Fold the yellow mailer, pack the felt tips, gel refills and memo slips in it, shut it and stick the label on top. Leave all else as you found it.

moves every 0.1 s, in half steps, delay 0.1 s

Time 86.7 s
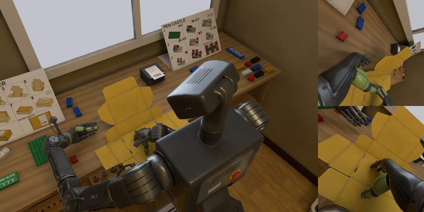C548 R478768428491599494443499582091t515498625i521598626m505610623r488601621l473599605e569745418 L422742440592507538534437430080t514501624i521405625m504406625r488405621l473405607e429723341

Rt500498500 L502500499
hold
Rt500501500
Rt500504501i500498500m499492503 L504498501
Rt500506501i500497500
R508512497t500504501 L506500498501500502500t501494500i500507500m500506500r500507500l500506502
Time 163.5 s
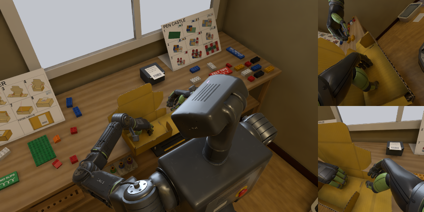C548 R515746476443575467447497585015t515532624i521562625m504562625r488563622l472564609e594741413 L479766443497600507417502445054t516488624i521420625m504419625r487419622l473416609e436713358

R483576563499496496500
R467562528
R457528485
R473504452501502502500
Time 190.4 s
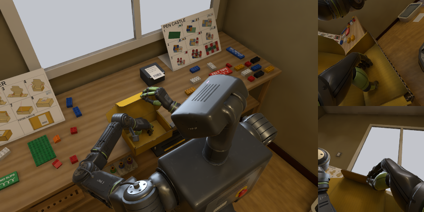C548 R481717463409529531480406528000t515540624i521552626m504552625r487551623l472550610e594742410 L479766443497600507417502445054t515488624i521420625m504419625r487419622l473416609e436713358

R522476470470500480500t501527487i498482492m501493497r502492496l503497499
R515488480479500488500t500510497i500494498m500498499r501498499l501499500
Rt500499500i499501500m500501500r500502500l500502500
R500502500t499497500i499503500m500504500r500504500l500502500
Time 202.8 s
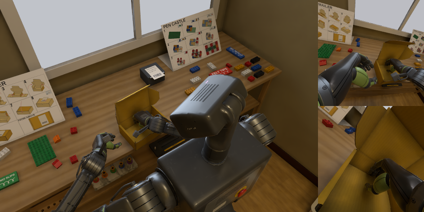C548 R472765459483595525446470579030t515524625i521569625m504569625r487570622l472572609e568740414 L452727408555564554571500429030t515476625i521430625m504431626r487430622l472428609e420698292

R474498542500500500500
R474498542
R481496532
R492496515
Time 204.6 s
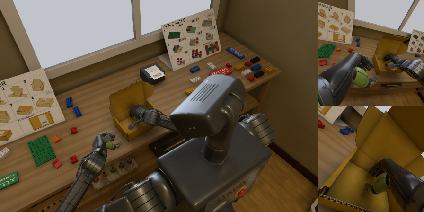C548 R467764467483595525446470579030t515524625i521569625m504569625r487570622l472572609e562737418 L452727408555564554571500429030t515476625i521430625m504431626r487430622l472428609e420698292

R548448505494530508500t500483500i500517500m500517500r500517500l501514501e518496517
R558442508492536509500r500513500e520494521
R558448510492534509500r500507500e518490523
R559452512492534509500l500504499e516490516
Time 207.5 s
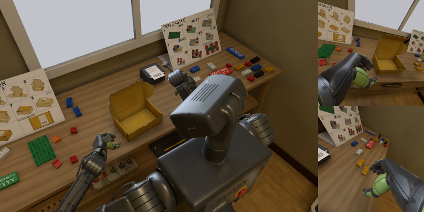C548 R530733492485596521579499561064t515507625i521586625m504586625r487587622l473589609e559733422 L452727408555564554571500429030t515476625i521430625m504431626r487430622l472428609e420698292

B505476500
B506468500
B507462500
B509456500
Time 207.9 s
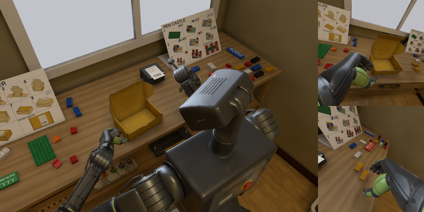C548 R537733499485596521579499561064t515507625i521586625m504586625r487587622l473589609e567733429 L459727415555564554571500429030t515476625i521430625m504431626r487430622l472428609e428698299

B510451500
B511445500
L503498501 B512441500
B512437500
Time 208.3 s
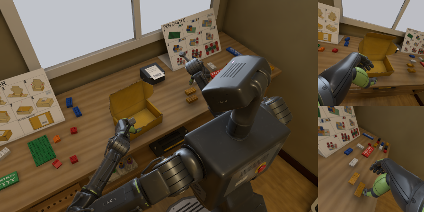C548 R553733514485596521579499561064t515507625i521586625m504586625r487587622l473589609e582733444 L475727430555564554571500429030t515476625i521430625m504431626r487430622l472428609e443698314

B513434500
B514432500
B514430501
B514429501
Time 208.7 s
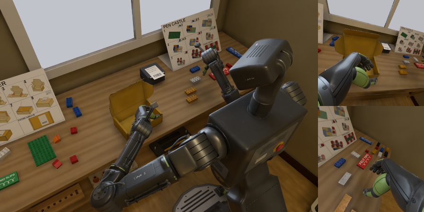C548 R573733534485596521579499561064t515507625i521586625m504586625r487587622l473589609e602733464 L495727451555564554571500429030t515476625i521430625m504431626r487430622l472428609e463698334

B514428500
B514429500
B514430500
B513432500
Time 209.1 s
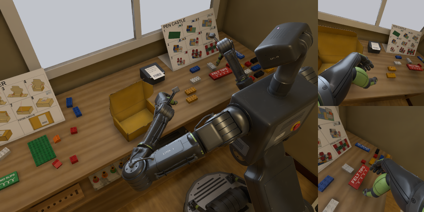C548 R595733557485596521579499561064t515507625i521586625m504586625r487587622l473589609e624733486 L517727473555564554571500429030t515476625i521430625m504431626r487430622l472428609e485698356

B513435500
B512438500
B511442500
B510447500
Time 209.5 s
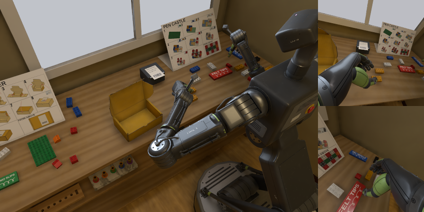C548 R616733577484596521579499561064t515507625i521586625m504586625r487587622l473589609e645733507 L538727493554564554571500429030t515476625i521430625m504431626r487430622l472428609e506698376

B510452500
B509458500
B507464500
B505471500
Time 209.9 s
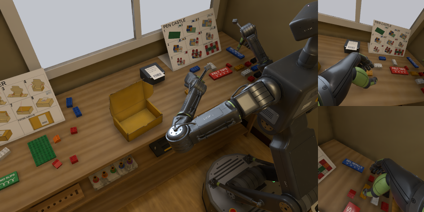C548 R631733592484596521579500561064t515507625i521586625m504586625r487587622l473589609e660733522 L554727508554564554571500429030t515476625i521430625m504431626r487430622l472428609e521698391

B504478500
B503485500
B502491500
hold
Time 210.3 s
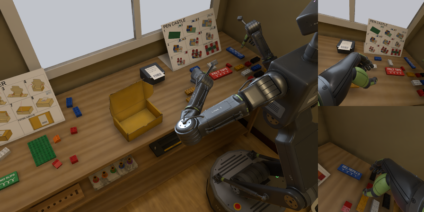C548 R639733599484596521579500561064t515507625i521586625m504586625r487587622l473589609e667733529 L561727516554564554571500429030t515476625i521430625m504431626r487430622l472428609e529698399

hold
hold
hold
hold
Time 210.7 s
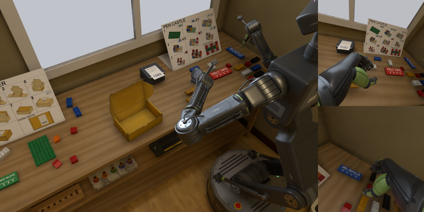C548 R639733600485596521579499561064t515507625i521586625m504586625r487587622l473589609e668733530 L561727516555564554571500429030t515476625i521430625m504431626r487430622l472428609e529698399

hold
L518512528491504511500t500511500i500489500m500489500r500489500l500489500
L531526555484508522500t500523500i500478500m500479500r500481500l500482500
L539530567480510528500m500480500l501484499
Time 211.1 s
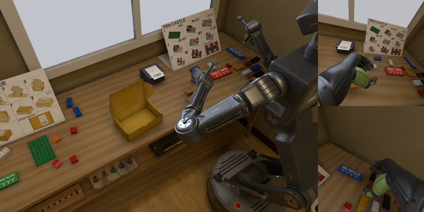C548 R639733600485596521579499561064t515507625i521586625m504586625r487587622l473589609e668733530 L562728518553567552570500429035t515478625i521428625m504428626r487428622l472425610e529701403

L540530565480508528500m500488499r500488499
L540528565480508528500l500496498
L540530565480510528500
L540530565480510528500r500499500e524514616
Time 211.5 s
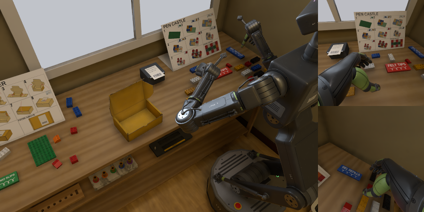C548 R639733600485596521579499561064t515507625i521586625m504586625r487587622l473589609e668733530 L570736532542583537565502424075t515498625i521409625m504409625r487409621l473411609e532713427

L540530565480508528500e529506613
L540530565480508528500e539500609
L540532565482510527500e545496603
L539532565482510527500
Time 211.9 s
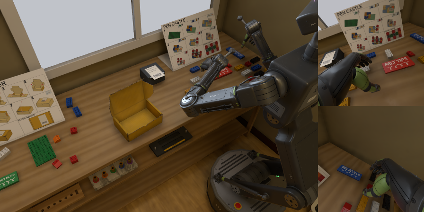C548 R639733600485596521579499561064t515507625i521586625m504586625r487587622l473589609e668733530 L578744545526594521559502419076t515499625i521408625m504408625r487408621l473410609e538715451

L538532563482508527500
L540532563482508527500
L537530559482508527500
L523516537489506516500
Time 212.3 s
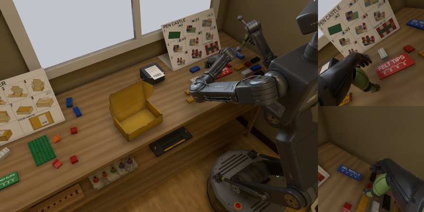C548 R639733600485596521579499561064t515507625i521586625m504586625r487587622l473589609e668733530 L585752559507600505553500415076t515499625i521408625m504408625r487408621l473410609e551713472

hold
hold
L499498496
L500502500
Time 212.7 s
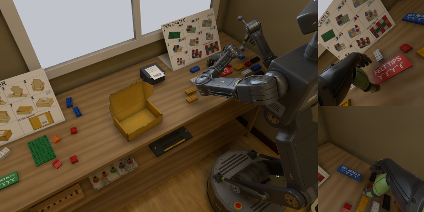C548 R639733600484596521579499561064t515507625i521586625m504586625r487587622l473589609e668733530 L588754564500600499550499414076t515499625i521408625m504408625r487408621l473410609e556711479

L508520506
L515536512501500502500
L513536508
L504528501
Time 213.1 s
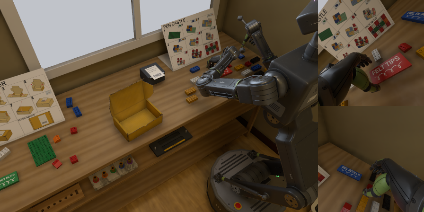C548 R639733600484596521579499561064t515507625i521586625m504586625r487587622l473589609e668733530 L589758565500600500550500414076t515499625i521408625m504408625r487408621l473410609e559713479

L499526496e501506497
L499526498
L499524498
L503522497
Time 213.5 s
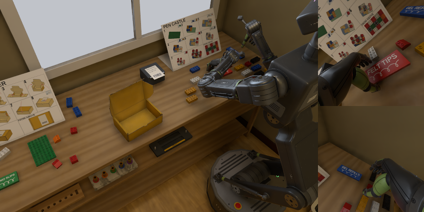C548 R639733600484596521579499561064t515507625i521586625m504586625r487587622l473589609e668733530 L590765566499600500550500414076t515499625i521408625m504408625r487408621l473410609e560715479

L499514498
hold
Lt501499500
Lm500499501
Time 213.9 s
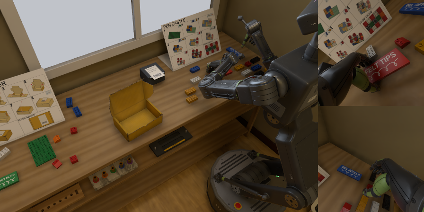C548 R639733600484596521579499561064t515507625i521586625m504586625r487587622l473589609e668733530 L590767566499600500550500414076t515499625i521408625m504409625r487408621l473410609e561716479

L501504496t501498500m500498501
L501500496
L499496496
L499496498
hold
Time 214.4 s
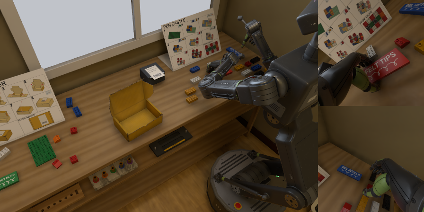C548 R639733600484596521579499561064t515507625i521586625m504586625r487587622l473589609e668733530 L590767566499600500550500414075t515498624i521408625m504408625r487408621l473410609e561716479

Lt500495500i500506500m500504500r500506500l500504500
Ll500504500
Li500506500m500505500r500506500l499503500
Lt500496500i500506500m500505500r500505500l499499499
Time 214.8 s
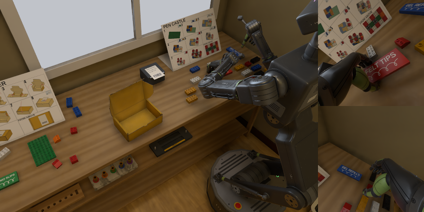C548 R639733600484596521579499561064t515507625i521586625m504586625r487587622l473589609e668733530 L590767566499600500550500414068t515494624i521413625m504411626r487412621l474416610e561716479

Lt500496500i500505500m500505500r500505500l499497498
Lt500496500i500505500m500505500r500505500l499496498
Lt500496500i500505500m500505500r500505500l499492498
Lt499500500i500501500m500505500r500505500
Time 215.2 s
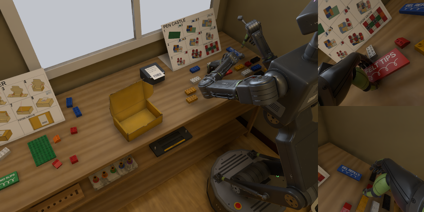C548 R639733600484596521579499561064t515507625i521586625m504586625r487587622l473589609e668733530 L590767566499600500550500414058t515490624i521419625m504416626r487418621l474418611e561716479

Lm500505500r500500501
Li500499500m500506500r500499500
Lt500498500i500501500m500501500r500501500
Lt500491500i500504500m500501499
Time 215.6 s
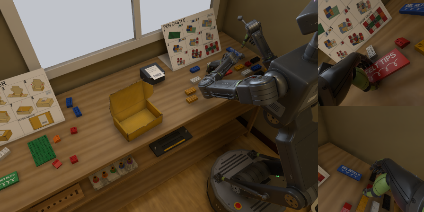C548 R639733600484596521579499561064t515507625i521586625m504586625r487587622l473589609e668733530 L590767566499600500550500414056t515491625i521421625m504421626r487421622l473410609e561716479

Lt501484499i500508500m500503499
Lt501481498i500509499m500505499r500502500
Lr500503500
Lt501482498i499510499m500507499
L499494498
L499476498t500482498r500503499
